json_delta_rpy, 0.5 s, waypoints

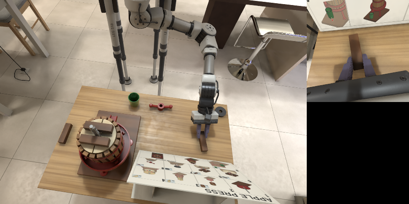R 773 254 761, 64 -4 -77, -6 -100 0, 25. Base. Camera 995 -36 1504, -49 9 -86, 11 99 4

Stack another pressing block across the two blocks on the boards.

{"arm": {"position": {"x": -0.1, "y": -29.4, "z": 53.8}, "rotation": {"roll": 0.0, "pitch": 0.0, "yaw": -0.4}, "grip": 0.00}, "base": {"forward": -0.1, "left": 0.2, "turn_left": 0.0}}
